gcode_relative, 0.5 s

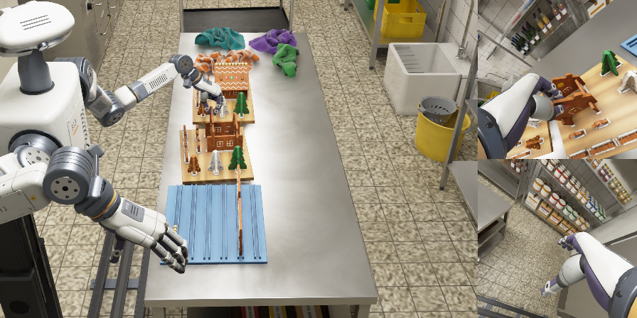R 365 -507 1430, 0 0 -100, 100 0 0, 96, tips 15 -12 123, 21 106 124, 4 106 125, -13 107 122, -28 104 102. L 442 660 1018, 1 1 -100, -100 -9 -1, 3, tips 15 -37 124, 24 -55 126, 6 -55 125, -11 -43 56, -21 -40 52. Base. Camera 511 -1254 2189, 1 81 -59, 100 -1 1

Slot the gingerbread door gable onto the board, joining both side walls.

T2 G91 G1 X0.0 Y-0.8 Z-7.2 A0.1 B-0.2 C0.0 S0.0
